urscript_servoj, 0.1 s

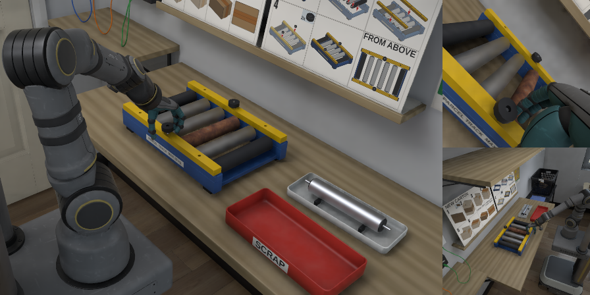R joints 20 -13 57 133 -27 28 62, 372 189 98, 0 0 -100, 100 -3 0, 51, tips 13 8 104, 15 73 106, 3 70 106. Torso joints 455. Base. Camera -259 -650 766, 58 59 -56, 74 -68 5
servoj([0.3411, -0.2315, 0.9952, 2.3191, -0.4724, 0.4962, 1.0896])
rq_move(94)
set_thumb([0.013, 0.008, 0.104])
set_index([0.015, 0.073, 0.106])
set_middle([0.003, 0.070, 0.106])
set_torso([0.455])
set_base([0.000, 0.000, 0.0000])

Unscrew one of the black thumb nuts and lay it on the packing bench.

servoj([0.4605, -0.1176, 1.1550, 2.2377, -0.6378, 0.5484, 1.2323])
rq_move(89)
set_index([0.018, 0.076, 0.105])
set_base([0.000, 0.000, 0.0005])
